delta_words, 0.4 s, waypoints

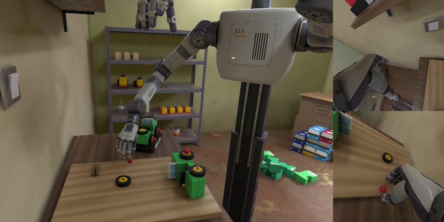R -147 491 901, -1 100 -5, -24 -5 -97, 38, tips 15 20 124, 21 73 125, 4 73 125, -13 74 122, -28 76 109. L -17 -35 505, 0 100 0, 55 0 84, 96, tips 15 12 123, 21 -106 124, 4 -106 125, -13 -107 122, -28 -104 102. Base. Camera 1351, 1 30 96, 100 -3 0

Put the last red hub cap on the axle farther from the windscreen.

R down 21 near 2 close 10t500505500i500495500m500494500r500495500l500496500 L right 0 B500500500
